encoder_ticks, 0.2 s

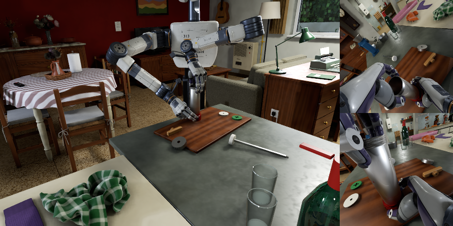R joints 82 37 -134 115 146 31 -5, 429 -7 35, -13 73 -67, 99 17 0, 57, tips 15 11 124, 24 83 125, 7 83 126, -10 43 56, -22 41 51. L joints 100 10 -105 119 67 -100 138, 429 -1 185, 0 -2 -100, -88 -47 1, 55, tips 15 -12 124, 24 -81 125, 7 -81 126, -10 -40 66, -22 -39 59. Torso joints 716. Base. Camera 1582 -23 519, -92 -9 -37, -8 100 -4
2981,2473,524,3358,3715,2403,1993,57,15,11,124,24,83,125,7,83,126,-10,43,56,-22,41,51,3186,2163,852,3406,2808,910,3613,55,15,-12,124,24,-81,125,7,-81,126,-10,-40,66,-22,-39,59,716,0,0,2048

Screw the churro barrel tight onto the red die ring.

2980,2474,525,3357,3713,2403,1994,42,18,54,112,22,59,121,6,61,120,-10,42,56,-21,41,52,3178,2106,862,3317,2927,832,3790,48,15,-13,124,24,-76,125,7,-76,126,-10,-40,65,-21,-39,59,716,0,0,2048
